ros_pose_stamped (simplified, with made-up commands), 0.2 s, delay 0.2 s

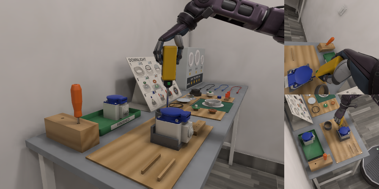R 352 -442 257, 0 -3 -100, 95 30 -1, 37, tips 12 15 104, 17 64 105, 3 64 105, -10 64 102, -23 60 92. Base. Camera 268 138 283, 28 -93 -23, -96 -29 0
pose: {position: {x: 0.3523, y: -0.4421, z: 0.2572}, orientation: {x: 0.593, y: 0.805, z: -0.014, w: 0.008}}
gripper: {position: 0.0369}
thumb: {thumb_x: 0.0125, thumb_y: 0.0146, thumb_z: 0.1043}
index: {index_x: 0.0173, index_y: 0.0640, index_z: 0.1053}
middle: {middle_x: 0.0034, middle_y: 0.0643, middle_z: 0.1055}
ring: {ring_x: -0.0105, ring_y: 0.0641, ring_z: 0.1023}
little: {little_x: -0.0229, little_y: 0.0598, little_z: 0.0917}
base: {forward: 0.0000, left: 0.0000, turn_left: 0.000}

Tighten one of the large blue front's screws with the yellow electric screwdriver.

pose: {position: {x: 0.3504, y: -0.4414, z: 0.2516}, orientation: {x: 0.593, y: 0.805, z: -0.014, w: 0.007}}
gripper: {position: 0.0223}
thumb: {thumb_x: 0.0128, thumb_y: 0.0357, thumb_z: 0.0993}
index: {index_x: 0.0177, index_y: 0.0523, index_z: 0.1031}
middle: {middle_x: 0.0036, middle_y: 0.0576, middle_z: 0.1040}
ring: {ring_x: -0.0105, ring_y: 0.0612, ring_z: 0.1024}
little: {little_x: -0.0228, little_y: 0.0597, little_z: 0.0917}
base: {forward: -0.0001, left: 0.0000, turn_left: 0.000}
